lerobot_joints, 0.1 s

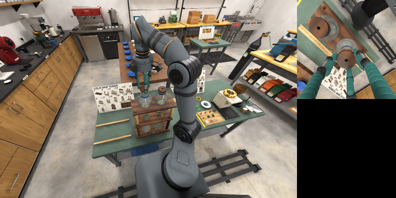R joints 32 -61 13 65 -46 128 -106, 475 69 554, 0 -1 -100, -100 1 0, 56. Torso joints 878. Base. Camera 18 151 952, 66 -16 -73, -23 -97 0
{"j1.pos": 32.2, "j2.pos": -61.2, "j3.pos": 13.3, "j4.pos": 64.7, "j5.pos": -46.1, "j6.pos": 127.7, "j7.pos": -106.3, "grip.pos": 44, "t1.pos": 877.9, "forward.pos": 0.0, "left.pos": 0.0, "turn_left.pos": 0.0}

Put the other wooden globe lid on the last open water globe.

{"j1.pos": 33.6, "j2.pos": -62.9, "j3.pos": 13.2, "j4.pos": 66.6, "j5.pos": -44.3, "j6.pos": 124.7, "j7.pos": -104.0, "grip.pos": 37, "t1.pos": 877.9, "forward.pos": 0.0, "left.pos": -0.3, "turn_left.pos": 0.0}
